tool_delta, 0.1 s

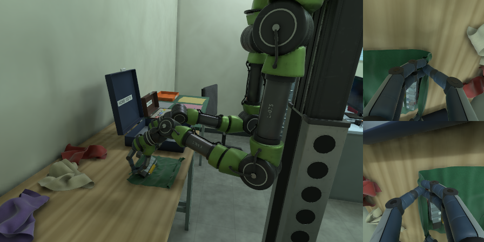R -131 481 1011, -30 95 6, 94 31 -17, 0, tips 0 -6 145, 12 4 147, -12 2 147. L -165 481 817, -31 95 5, -93 -32 16, 0, tips 0 7 145, 12 -3 147, -12 -1 146. Base. Camera 1356, 1 31 95, 100 -5 0

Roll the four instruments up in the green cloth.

R500515501505499499501t500531479i500474485m500474485 L500485501495500500500t500470480i500524485m500522486 B500500500
